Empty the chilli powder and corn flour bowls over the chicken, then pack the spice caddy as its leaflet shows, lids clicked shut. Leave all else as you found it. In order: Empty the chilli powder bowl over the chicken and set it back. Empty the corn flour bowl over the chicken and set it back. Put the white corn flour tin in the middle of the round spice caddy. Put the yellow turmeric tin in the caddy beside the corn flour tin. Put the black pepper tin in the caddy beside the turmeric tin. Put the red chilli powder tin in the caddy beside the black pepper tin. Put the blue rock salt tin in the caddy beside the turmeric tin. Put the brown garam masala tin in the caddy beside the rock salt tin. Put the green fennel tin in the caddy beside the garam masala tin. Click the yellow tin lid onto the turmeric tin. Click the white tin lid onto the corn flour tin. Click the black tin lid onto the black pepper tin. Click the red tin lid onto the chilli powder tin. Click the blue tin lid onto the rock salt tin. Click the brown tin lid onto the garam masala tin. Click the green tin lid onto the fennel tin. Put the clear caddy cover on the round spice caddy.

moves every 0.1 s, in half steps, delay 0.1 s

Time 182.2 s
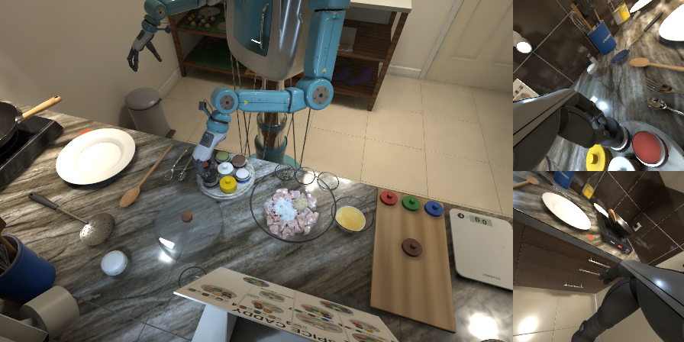C551 R378673542500600500422500438096t515488623i521606624m504606625e448624608 L460674394501600500549500587007t515465625i524443625m506443625e542635437

hold
hold
L502516498
L502530498
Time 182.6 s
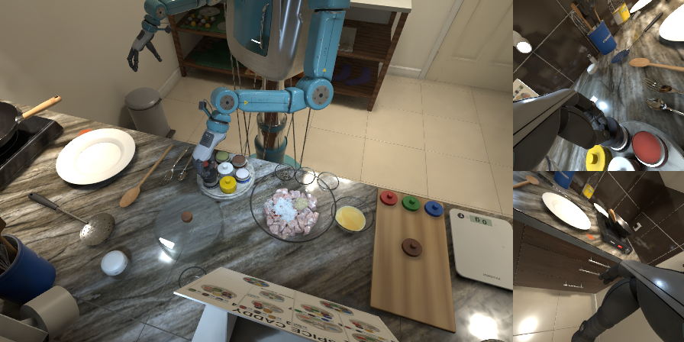C551 R378673542500600500422500438096t515488623i521606624m504606625e448624608 L460675394501600500549500587007t515465624i524443625m507442625e542635437

L502532500
L500528500
L500524500500500502500
L500522500
